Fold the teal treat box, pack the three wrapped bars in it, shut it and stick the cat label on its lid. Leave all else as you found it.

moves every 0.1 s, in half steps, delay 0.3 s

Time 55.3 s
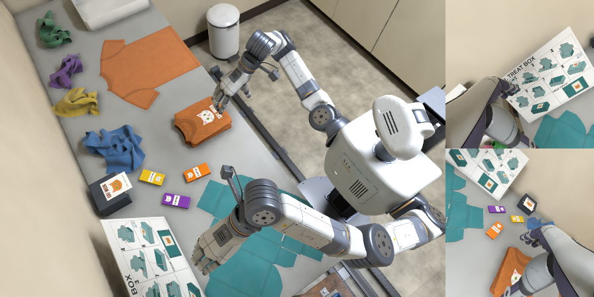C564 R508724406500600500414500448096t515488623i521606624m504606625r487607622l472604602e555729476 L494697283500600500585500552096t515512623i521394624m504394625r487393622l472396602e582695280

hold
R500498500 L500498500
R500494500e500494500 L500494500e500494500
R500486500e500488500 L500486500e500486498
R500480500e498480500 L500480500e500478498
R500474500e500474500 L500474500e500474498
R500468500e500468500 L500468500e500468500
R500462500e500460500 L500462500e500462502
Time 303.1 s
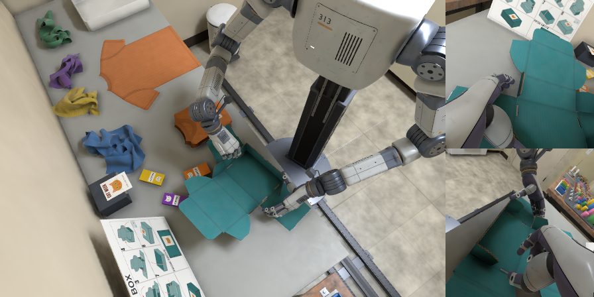C564 R499766376507600506569500428018t515523624i515571625m506543573r490540565l478539558e499716466 L542778343435556551548479585096t516532611i521377613m504376614r488376610l471381590e659721365

Rm500500501
R500502500
hold
R498508498t500502499
R500524498500500502500t501508498i501494499m500500499r500501499l501500499
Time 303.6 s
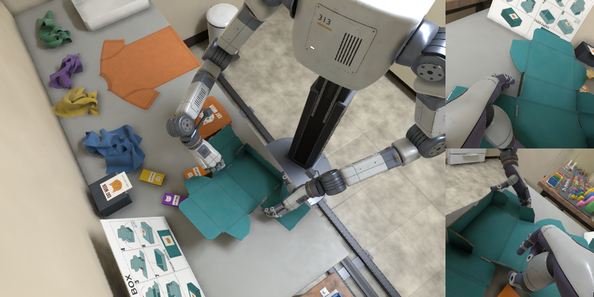C564 R490765369512599511569500427019t515523625i515571625m506543574r490540566l478539560e494715453 L542778344435556551548479585096t515532611i521377613m504376614r488376610l471381590e659721365

R502536500t500505500i500497500m500501500r500501500l501500500
R502534500i500498501
R498528500498500500500t499501501i499498501m500500501r500500501
R498526498i500496500
R498522498t500502499
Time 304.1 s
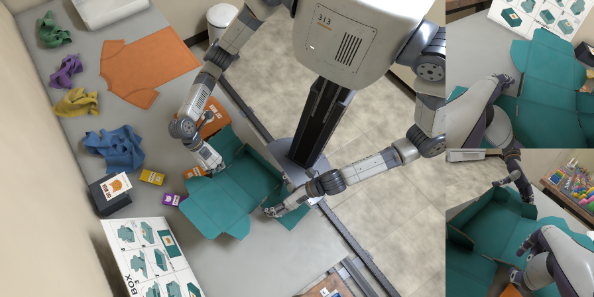C564 R490771369511599511569500427012t515529624i515568625m506544574r490541566l479539559e496716453 L542778343435556551548479585096t515532611i521377613m504376614r488376610l471381590e659721365

R498512498t501510498i501491498m500500498r500500498l500500498
Rt500502500i500498500m500501500r499500500l499500500
Rt500507498i501492498m500500498r500500499l500500499 Lt485494501
Rt499500501i500499501m500500501r500500501l500500501
Ri500499501
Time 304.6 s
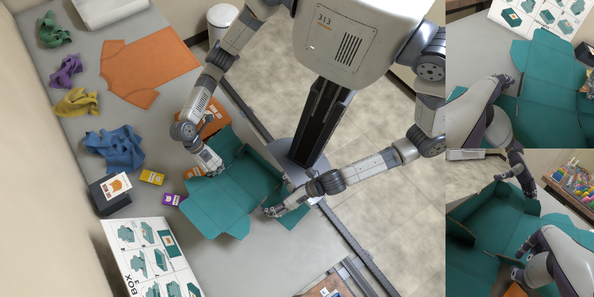C564 R490775369511599510569500427002t516535623i516560624m506543573r490540565l479539559e496716452 L542778343435556551548479585096t515532611i521377613m504376614r488376610l471381590e659721365

R500502498t500500501i500499501
Rt500503500i500496500
Rt500504500i500495500 Lt487494502
Ri500496500
Rt500503501i501495500
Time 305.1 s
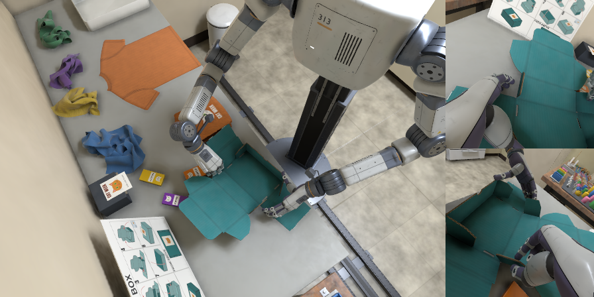C564 R490775369511599510569500427000t515536624i516557625m506543574r490540566l478539559e496716452 L541778343435556551548478585096t514532611i521377613m504376614r488376610l471381590e659721365

Rt501504499i501495498
Rt501512496i502488495m500500497r500500497l501500498
Rt502519491i503482491
Rm500500497r500500497l501500497
Rt502519492i502481492m500500497r500500497
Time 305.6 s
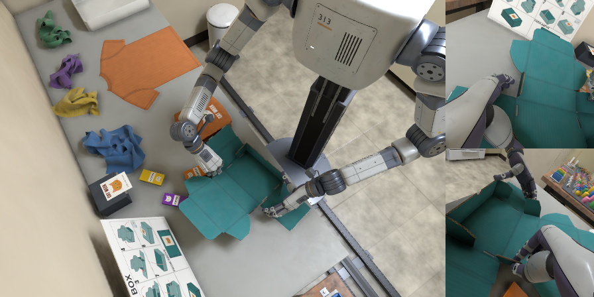C564 R490775369511599510569500427000t515539624i516553625m506544573r490540565l479539559e496716452 L542778343435556551548478585096t515532611i521377613m504376614r488376610l471381590e659721365

Rm500500497r500500497l501500497
Rm500500497r500500497 Lt487494502
Rm500500497r500500497l500500498
Rm500500497r500501497l500500498
hold
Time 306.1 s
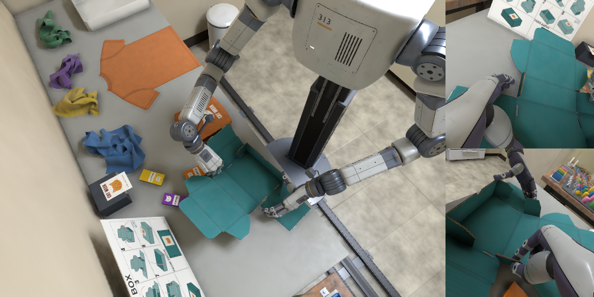C564 R490775369511599510569499427000t516539624i519552626m506544568r490540560l480539555e497716453 L542778343435556551548478585096t515532611i521377613m504376614r488376610l471381590e659721365

Rt502520492m500500497l500501498
Rm500501498r499501499
R500504500500500502500
R502506502
R502506502500500502500m500501499r500501499l500501499
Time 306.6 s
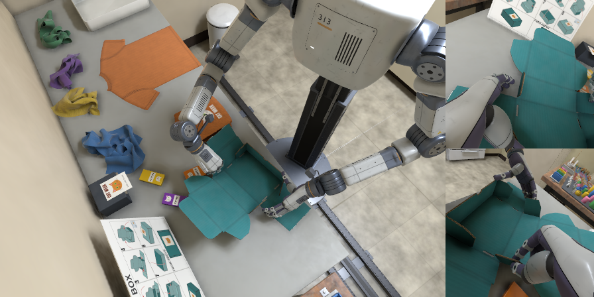C564 R490775369511599510569499427000t517540624i519552626m507544564r490541557l479540552e497716453 L542778343435556551548478585096t515532611i521377613m504376614r488376610l471381590e659721365

hold
hold
R506504504494500506500
R512504510488500514500
R518504514484498518500
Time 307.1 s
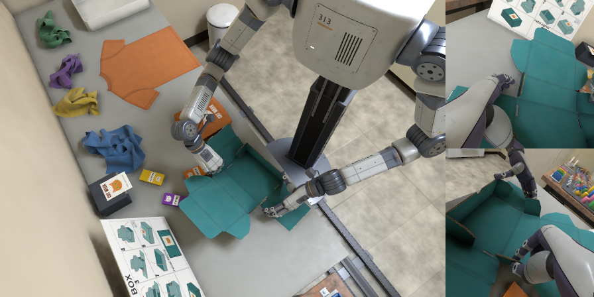C564 R490775369510599509568500427000t517540624i519552626m506545563r490542556l478541551e497717453 L542778343435556551548478585096t515532611i521377613m504376614r488376610l471381590e659721365

R520506516484498520500
R520506514484500520500
R518508514482500520500t503519492r500501499l500501500
R518510514482500520500
R518510514484500518500 Lt487493502
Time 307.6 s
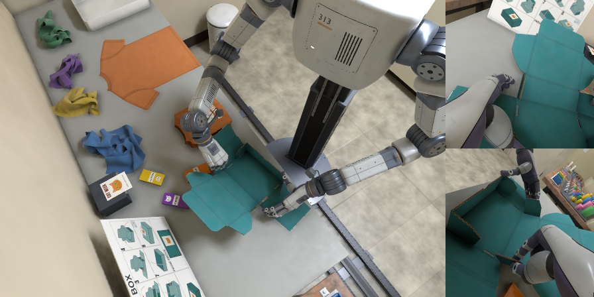C564 R493774371494600494568500427000t516539624i519552626m506545563r490542556l478541551e502717465 L542778344435556551548479585096t515532611i521377613m504376614r488376610l471381590e659721365

R518512514486498516500
R516514512490498512500
R516514510496500506500
R514514508
R514516508 Lt487493503
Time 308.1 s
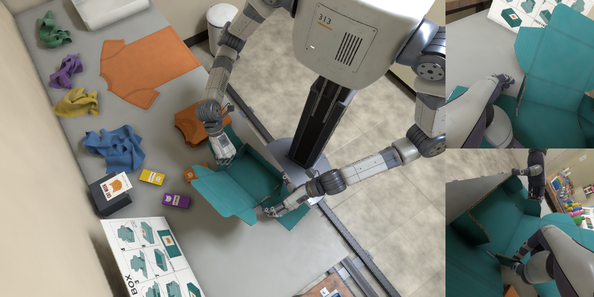C564 R497774374479596479569500427000t517540624i519552625m506545563r490543555l478542551e508717477 L542778344435556551548479585096t515532611i521377613m504376614r488376610l471381590e659721365

R512516508502500498500
R512518508
R512518508504498496500
R512518506e512504500
R510518506
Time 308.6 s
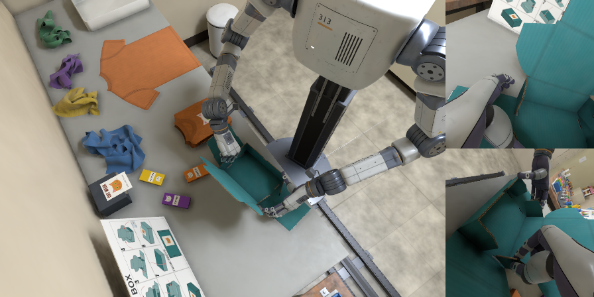C564 R500776376478595479568500427000t517540624i519552626m506545563r490543555l478542551e511717480 L542778343435556551548479585096t515532611i521377613m504376614r488376610l471381590e659721365

R510522506
R508524506502500498500t504519492
R504520502
hold
R498508498502500500500
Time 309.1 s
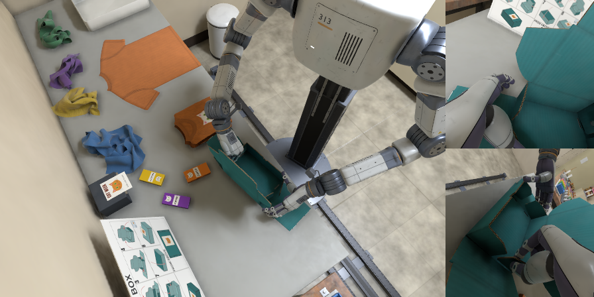C564 R504779379480596480569499427000t518540624i519552626m506545563r490543555l478542551e513717480 L542778344435556551548479585096t515531611i521377613m504376614r488376610l471381590e659721365

R496508498
Lt485493502
hold
L498514502494506502500
L494514504496510502500
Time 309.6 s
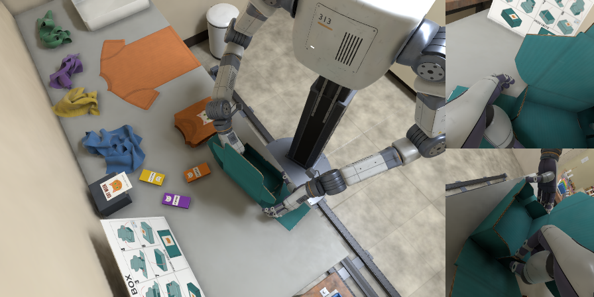C564 R504780379480596480569500427000t519540624i519552626m506545563r490543555l478542551e513717480 L542778344435556551548479585096t515531611i521377613m504376614r488376610l471381590e659721365

L492514502496514500500
L490514504494516500500
L488514506494518500500
L490514506496520500500t486493503
L490514506496520500500
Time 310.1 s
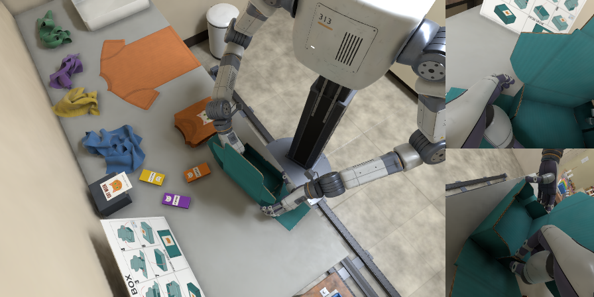C564 R504780379480596480569500427000t519540624i519552626m506545563r490543555l478542551e513717480 L540778345440556557555478580096t515531611i521377613m504376614r488376610l471381590e658719356

L490514506496518502500
L492514506496516502500
L494514506494512502500
L498512504494508502500
Lt484492502
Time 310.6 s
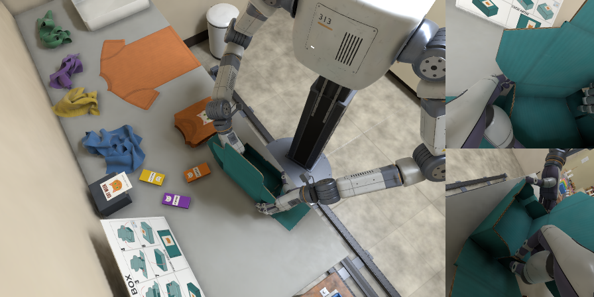C564 R504780379480596480569500427000t519540624i519552626m506545563r490543555l478542551e513717480 L538779347451556567567476570096t516531612i521377613m504376614r488376610l471381590e654715341

Rt502518493i501481491 Lt483492502
hold
hold
Ri503483492
Lt483492503
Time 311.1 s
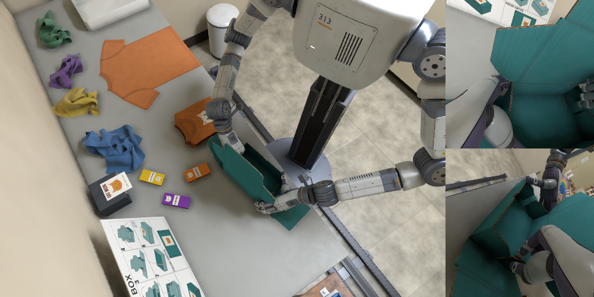C564 R504780379480596480569500427000t517540624i517552625m506545563r490543555l478542551e513717480 L538779347453556568569475568096t516531611i521377613m504376614r488376610l471381590e653714339

R494506498
R496502498t502519492i501481491
hold
R498500498
R496500498 Lt482491502
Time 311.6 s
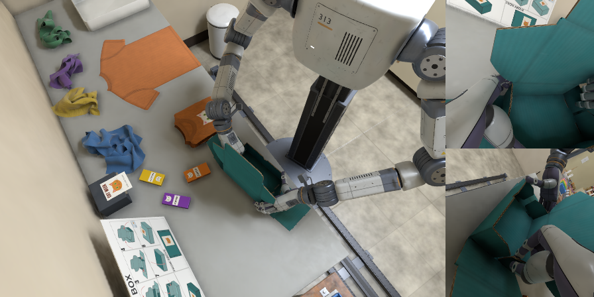C564 R504780379480596480569500427000t518540624i519552625m506545563r490543555l478542551e513717480 L538779347454557568569475568096t516532611i521377613m504376614r488376610l471381590e653714339

R498500498
Lt482491503
R500502498
hold
hold
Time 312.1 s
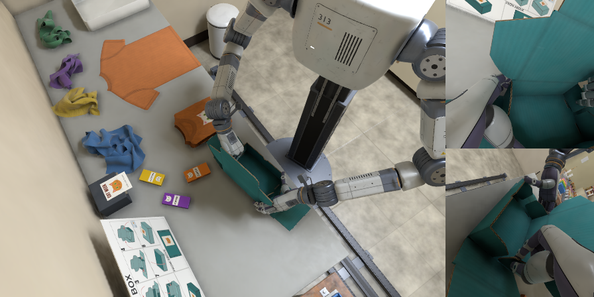C564 R503779379480596481569500427000t517540624i518552625m506545563r490543555l478542551e513717480 L538779347453557568569475568096t515532611i521377613m504376614r488376610l471381590e653715339

hold
L502510502t491491504i500503502m500503502r500503502l500501501
R500504500 L504510502t497495503i500502501m500501501
Lt499490506i499504502m500503501
R500506500 L504506504t498484508i499507503m500504501
Lt496482509m500504501
Lt496483508i500505502m500503501
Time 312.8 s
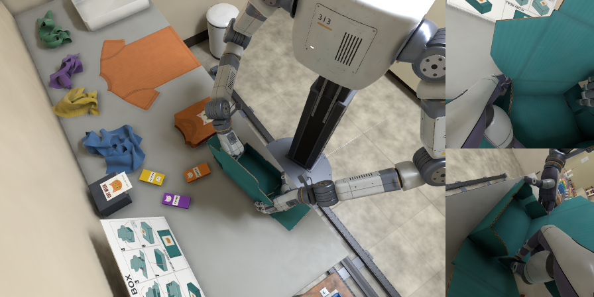C564 R504779379480596481569500427000t517540624i518552625m506545563r490543555l478542551e513717480 L538780347454557568569475568096t518532612i521379614m504378615r488378612l471383592e653714339

Lt495484507i500504502m500503501r500505503l500503503
hold
Lm500502501r500504503l500503503
Lt494490504i500501501m500501501
L498508504t493495502i500499500m500500501
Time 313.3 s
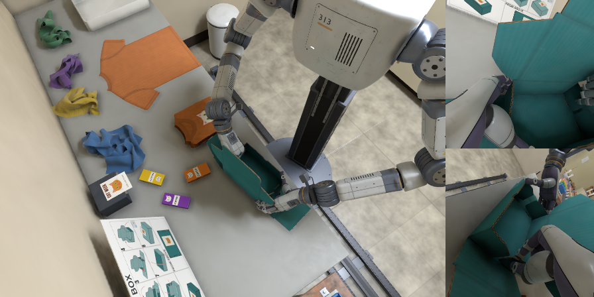C564 R504779379480596481569500427000t517540624i518552625m506545563r490543555l478542551e513717481 L539779347453557568570476568096t522524616i520385617m504382616r488381614l471385594e653714338

Lt493497501i500498499m500499500
Lt493499501i501497499
Lt493501500m500498500
Lt493502499i500497499m500499500
hold
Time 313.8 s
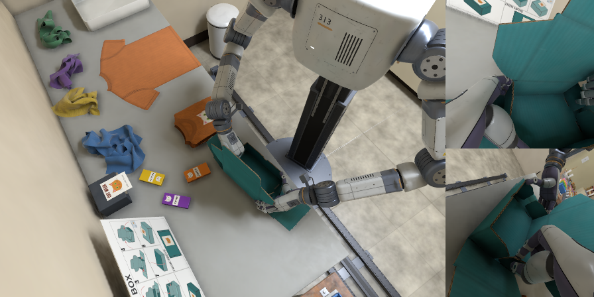C564 R504779379480596481569500427000t517540624i518552625m506545563r490543555l478542551e513717481 L539779347454557568570477567096t523524616i520384616m504381617r488383616l471387596e653714338

Lt493501499m500499499r500495497l500496496
Lt491500499
Lt492500500
Lt490499500r500499499
L498502500500500500500t489500500
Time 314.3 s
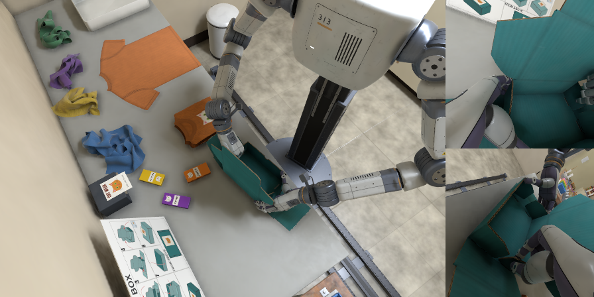C564 R504779379480596481569500427000t517540624i518552625m506545563r490543555l478542551e513717481 L539780347453557568570477568096t522528614i521380615m504379616r488381614l472386595e653714339

L498494496508496496500t488499500
L496490494512494494500t488498500
L496492496t496499500
Lt504500501
R500500500 L500500500500500500500
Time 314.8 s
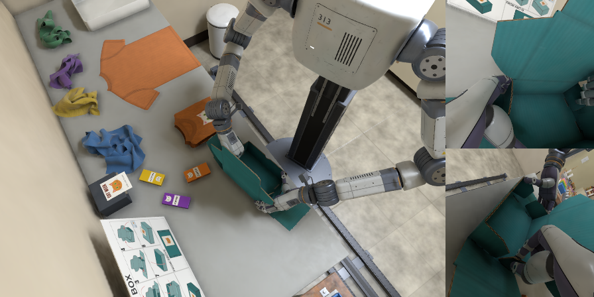C564 R504779379480596481569500427000t517540624i518552625m506545563r490543555l478542551e513717481 L539779347453555569568473568096t512527614i521380615m504379616r488379613l472385594e653715339

Lt504500500
hold
hold
hold
R498504500 L498498500502498498500
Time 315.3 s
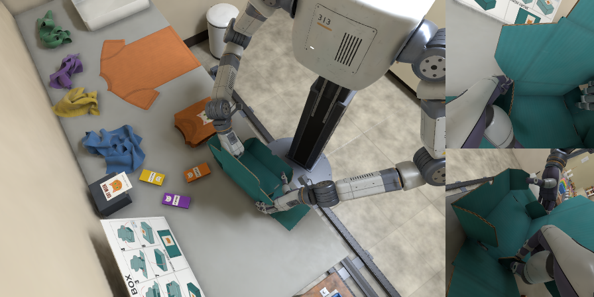C564 R504779378480596481569500427000t517540624i518552625m506545563r490543555l478542551e513717481 L538778347453554569567471568096t515527614i521380615m504379616r488379613l472385594e653714339

R498506500 L498496498504498496500
L502490490506494492500
L506484482508488488500r500501501l500498499
L518482476504484488500t500495502i500502501m500501500
R498502498 L526482472498482492500t500499501i501500500m500499500
R494496496 L534484471494480494500t500495503i500503502m500502501
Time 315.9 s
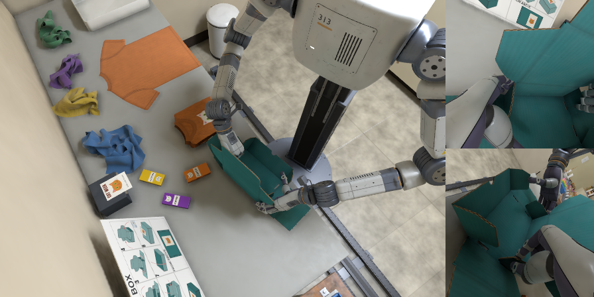C564 R504779379480596481569500427000t517540624i518552625m506545563r490543555l478542551e513717481 L539776345452554570563465570096t515527614i521380615m504379616r488379613l472385594e654715341

R490488492 L536486473494480496500t500501500i500499500m500499500
R488486490498500502500 L524492480496488498500t500496502i500502501m500501500
R488488488 Lt500502499i500499500m500501501
R488490486
R486490484498500502500 L498500500500500500500
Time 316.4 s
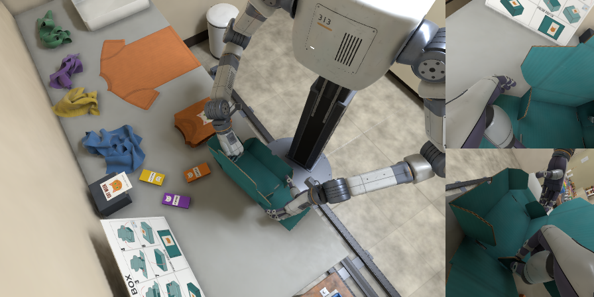C564 R502777377480596481569500427000t517540624i518552625m506545563r490543555l478542551e512717480 L546772338445558560548463580096t515524616i521381616m504379616r488380614l472384593e663714347

R486492482
R486494482 Li500501500
R484496482508500492500
R482498480520500480500
R478498478522502476500 L500500500
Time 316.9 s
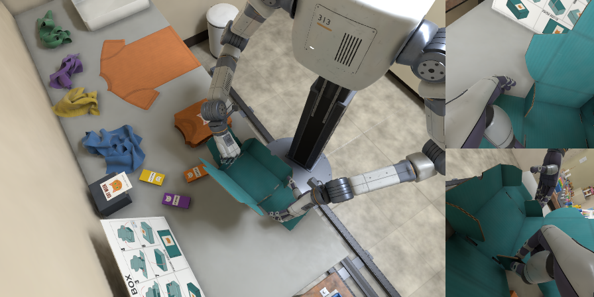C564 R499775373479595479569500427000t517540624i518552625m506545563r490543555l478542551e510717476 L546772337445559559547464580096t515525616i521381616m504380617r488380614l472384593e663714347

R480498482520502478500t502514495i502486494
R490498492512500486500t500505498i500495498
R498498498t500499500i499501500
Rt500497500i498503500
Rt500495500i499505500
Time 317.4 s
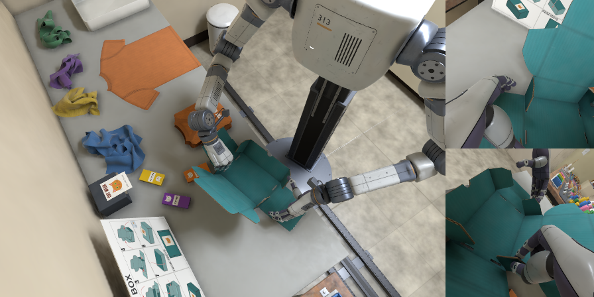C564 R495774369495600495568500427000t517540624i520552626m506545563r490543555l478542551e502718464 L546772337445559559547463580096t515525616i521382616m504381617r488380614l472384593e663714347

Rt499488500i498513499m500499505r500498504l501498503
Ri498511500m500498507r500499503l500499503
Rt499494500m500499504r500498506l501498505
Rm500498504r500499504l500499503
Rm500499504
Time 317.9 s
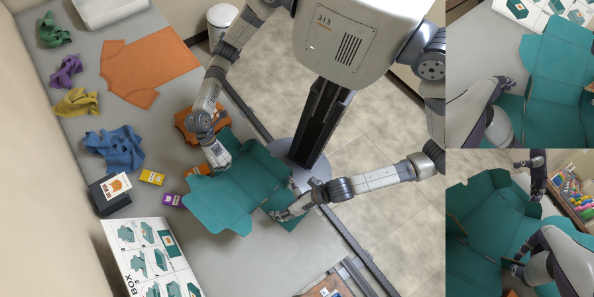C564 R495774369496600496568500427008t516530624i516562625m507544565r490542558l478541552e502718463 L547772337445559559547464580096t515525616i521382616m504381617r488380614l472384593e663714347

Rr500500502l500500502
Rm500500502r500500502
Rm500501502r500500502
Rr500500502l501500502
R500496500t500497500i500503500r500500502
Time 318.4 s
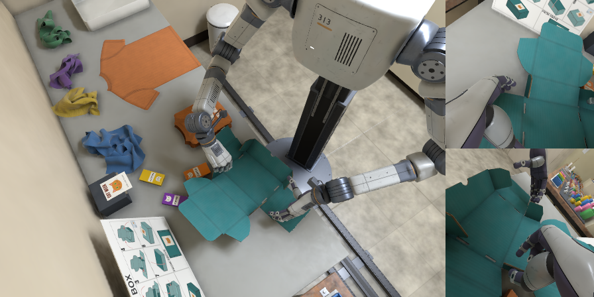C564 R495774369496600496568500427013t515527624i516567626m507542572r490540564l478540557e502718463 L547772337445559559547464580096t515525616i521382616m504381617r488380614l472384593e663714347

R500478500
R500460500
R500454500e494496502
R506456504t500499500i499501500
R534472529502504498500
R563490557504510496500
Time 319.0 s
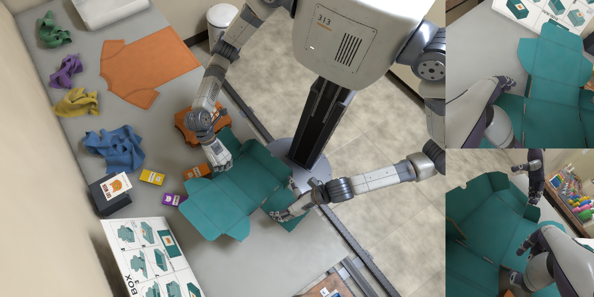C564 R495769369495600495568500427017t515524624i516569626m507543574r490540566l479540559e501717464 L547772337445559559547464580096t515525616i521382616m504381617r488380614l472384593e663714347

R581500571504512496500
R583500573504512496500e555492581
R583500573504512496500e561488579
R577500565504512496500
R547500541502508496500
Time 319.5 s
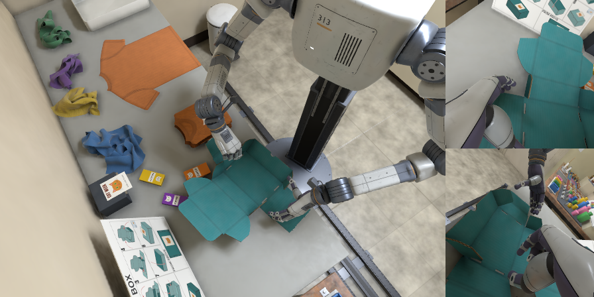C564 R509764381497600498563500423018t515524624i515570626m507543574r490540566l479540559e509715480 L547772337445559559547464580096t515525616i521382616m504381617r488380614l472384593e663714347

R516500514
hold
hold
hold
hold
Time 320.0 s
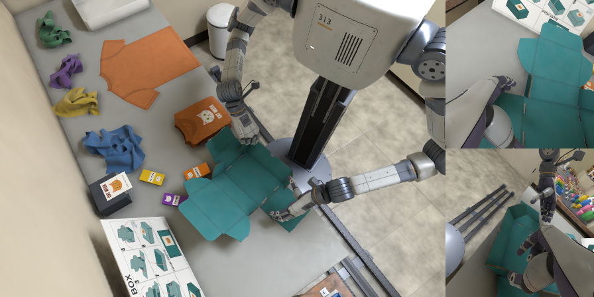C564 R522764393500600500558500418018t515523624i515570626m507543574r490540566l479540559e517713491 L547772338445559559547464580096t515525616i521382616m504381617r488380614l472384593e663714347

R490520502t500501500i500499500
R480538504500498500500t500504500i500494500
R482538504
R492530502t500504500i500495500
R500526500t500503501
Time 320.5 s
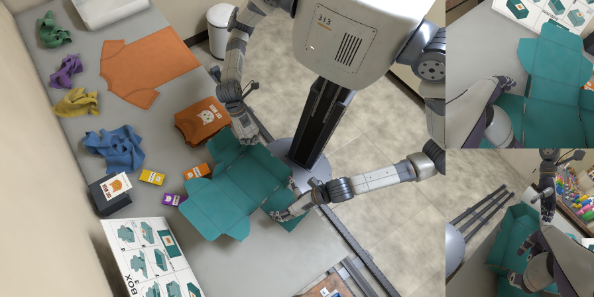C564 R520767393500600500558500418017t515524624i515569626m507543574r490540566l479540559e516713490 L547772338445559559547464580096t515525616i521382616m504381617r488380614l472384593e663714347

R502522500t500501500i500497499
R502514500t500507498i501491497m500500499r500500499l500500499
Rt500502500i500501500m500500501r500500501l500499500
Ri500503501
Rt500501501i500500502r500500501l500500501
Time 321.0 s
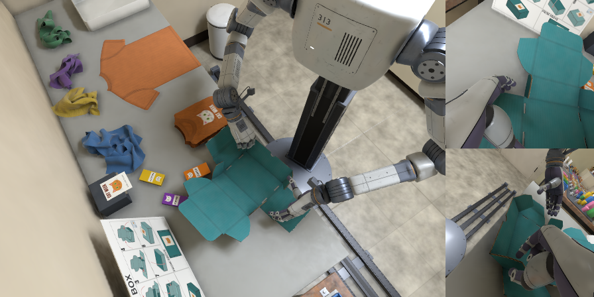C564 R519774393500600500558500419009t515529624i515562625m507543574r490540566l479540559e516713490 L547772337445559559547464580096t515525616i521382616m504381617r488380614l472384593e663714347

R500500500t500504500
Rt500505500i500494500
Rt500505500i501493500
Rt500504500i501493500
Rt500505500i501494499
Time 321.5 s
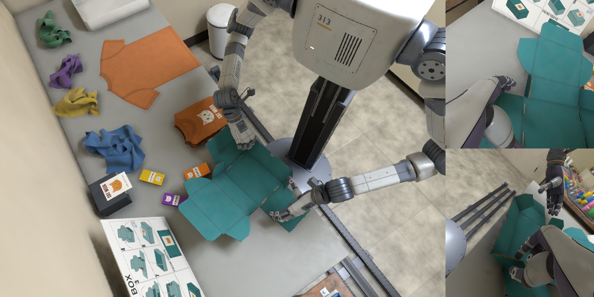C564 R519774393500600500558500419003t515534624i516560626m507543575r490540567l479539560e516713490 L547772337445559559547464580096t515525616i521382616m504381617r488380614l472384593e663714347

Rt500505500
Rt500505498i501494498m500500499r500500499
Rt501513495i502488496m500500497r500500497l500500498
Rt502520491i503482492l501500497
Rt502522491i503482492m500500497r500500497
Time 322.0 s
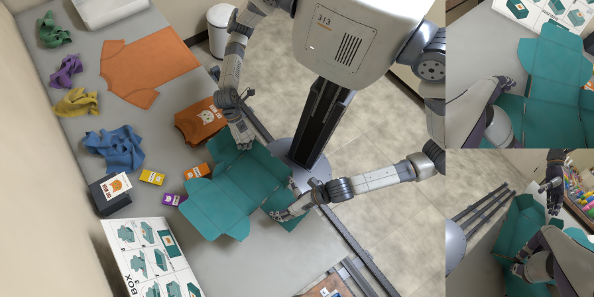C564 R519774393500600500558500419000t515537625i517552626m507543575r490540566l479539560e516713490 L547772337445559559547464580096t515525616i521382616m504381617r488380614l472384593e663714347

Rm500500497r500500497l501501497
Rt503519492i503480491m500500497r500500497
Rm500500497r500500497l500500498
Rm500500497r500500497l500500498
R498504498
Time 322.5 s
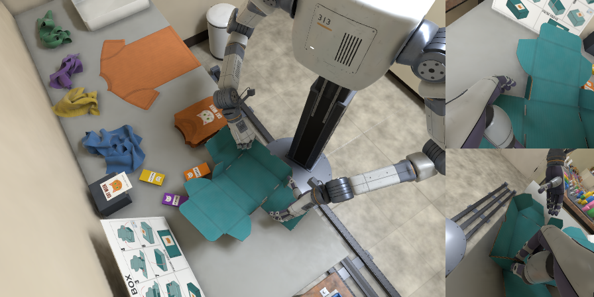C564 R519774393500600500558500419000t515539624i517551626m507544570r490540562l479540556e516713490 L547772337445559559547464580096t515525616i521382616m504381617r488380614l472384593e663714347

R498506498m500500497r500501497l500501498
hold
hold
R494506496506496492500m500501498r499501499l500501499
R490508492512494484500
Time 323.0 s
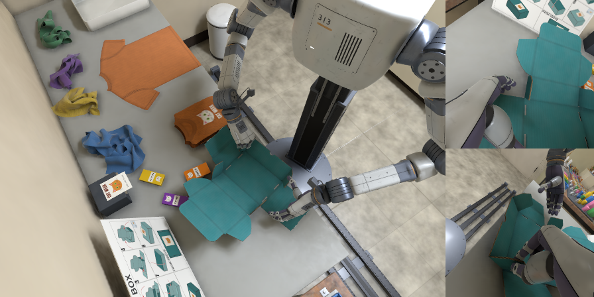C564 R519775393500600500558500419000t515539624i517551626m507544565r491541558l479541553e516713489 L547772337445559559547464580096t515525616i521382616m504381617r488380614l472384593e663714347

R484510490516496480500e475516456
R482510488520498476500m500501499r500501499l500500499e477516452
R482512488520500474500
R484512488518500476500
R486512492
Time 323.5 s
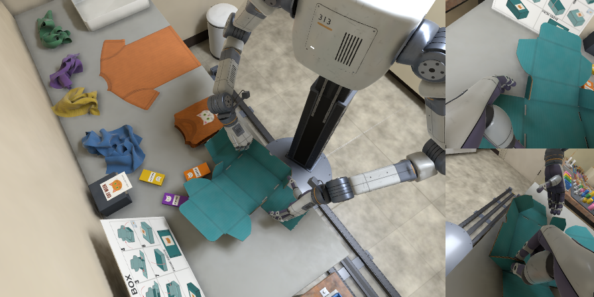C564 R517775391512599508561500420000t515539624i517551626m507545563r490542556l478542551e511716481 L547772338445559559547464580096t515525616i521382616m504381617r488380614l472384593e663714347

R490512494500500502500
R492512496492500512500
R494512496490500516500
R494514496488500518500
R494516496488498518500
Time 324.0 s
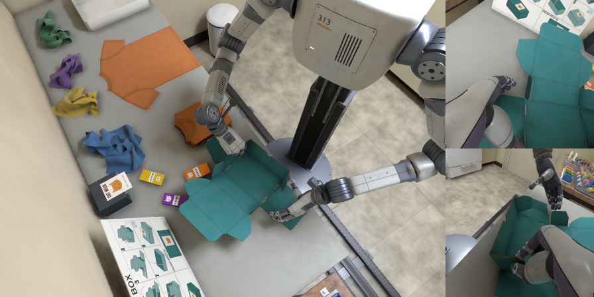C564 R514776388522596516560500420000t515539624i517551626m507545562r490542556l478542551e508717475 L547772337445559559547464580096t515525616i521382616m504381617r488380614l472384593e663714347

R492516496488498518500
R494518498488500518500
R496520498490500516500
R496522500492500512500t505519492i503481491r500501500 L500500504500498500500
R498520502 L496506516496494504500
